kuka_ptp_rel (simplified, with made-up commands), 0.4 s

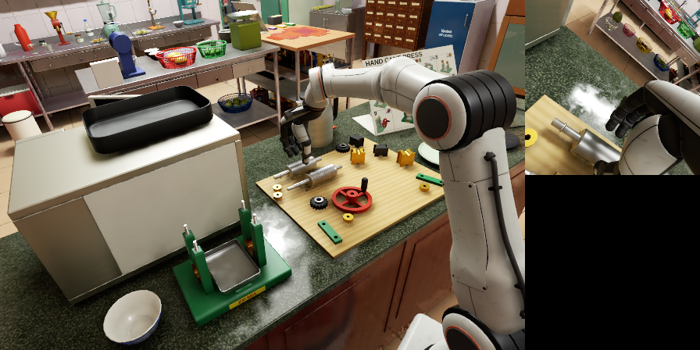R joints 30 22 84 -7 49 -29, 670 -313 82, -9 -3 -100, 95 -31 -7, 52, tips 21 30 177, 30 103 178, 6 103 178, -17 104 172, -39 107 155. Torso joints 303. Base. Camera 124 412 626, 58 -59 -56, -75 -66 -9

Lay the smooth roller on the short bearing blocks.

PTP_REL {A1 0.05, A2 0.07, A3 1.32, A4 0.67, A5 -1.63, A6 0.17}
GRIP(52.4)
